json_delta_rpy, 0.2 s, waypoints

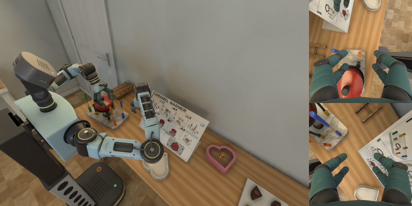R 443 -200 221, 21 26 -94, 79 -61 1, 60, tips 19 -38 131, 19 38 131, -19 38 131, -19 -38 131. L 331 -16 254, 6 -43 -90, -99 -13 -1, 59, tips 18 38 131, 19 -38 131, -19 -38 131, -19 38 131. Base. Camera -31 -649 874, 59 43 -68, 61 -79 4

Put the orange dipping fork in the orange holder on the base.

{"right": {"position": {"x": 0.1, "y": -0.6, "z": 0.4}, "rotation": {"roll": -0.3, "pitch": 0.1, "yaw": -0.1}, "grip": 0.54, "thumb": {"thumb_x": 0.0, "thumb_y": -0.3, "thumb_z": 0.0}, "index": {"index_x": 0.0, "index_y": 0.4, "index_z": 0.0}, "middle": {"middle_x": 0.0, "middle_y": 0.4, "middle_z": 0.0}, "ring": {"ring_x": 0.0, "ring_y": -0.4, "ring_z": 0.0}}, "left": {"position": {"x": 0.2, "y": 0.4, "z": 63.4}, "rotation": {"roll": 0.0, "pitch": 0.1, "yaw": -0.1}, "grip": 0.54, "thumb": {"thumb_x": 0.0, "thumb_y": 0.3, "thumb_z": 0.0}, "index": {"index_x": 0.0, "index_y": -0.5, "index_z": 0.0}, "middle": {"middle_x": 0.0, "middle_y": -0.7, "middle_z": -0.2}, "ring": {"ring_x": 0.0, "ring_y": 0.7, "ring_z": 0.0}}, "base": {"forward": -0.6, "left": -0.2, "turn_left": 0.0}}
